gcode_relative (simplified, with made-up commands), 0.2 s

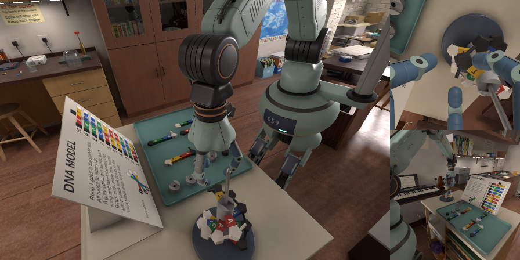R 541 87 180, 1 6 -100, 25 97 6, 45, tips 0 -31 146, 26 15 146, -26 15 146. Base. Camera 754 290 520, -51 -62 -60, -75 66 -5

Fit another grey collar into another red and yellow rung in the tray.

G91 G1 X-7.8 Y-30.8 Z-13.3 A-0.8 B0.3 C-0.5 S45.3
